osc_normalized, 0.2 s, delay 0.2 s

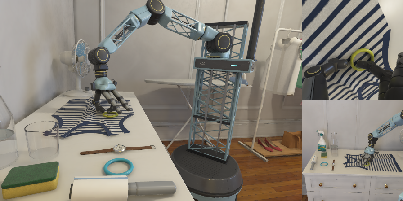R 781 -333 816, 0 18 -98, 0 98 18, 22, tips 0 -24 158, 30 125 157, 0 21 160, -30 125 157. Camera 1367 308 1084, -82 -52 -23, -55 83 6

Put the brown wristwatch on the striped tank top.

[0.040, 0.059, 0.142, -0.006, -0.002, -0.042, 0.43, 0.000, -0.037, 0.006, 0.000, 0.000, 0.000, 0.000, 0.038, 0.000, 0.000, 0.000, 0.000]
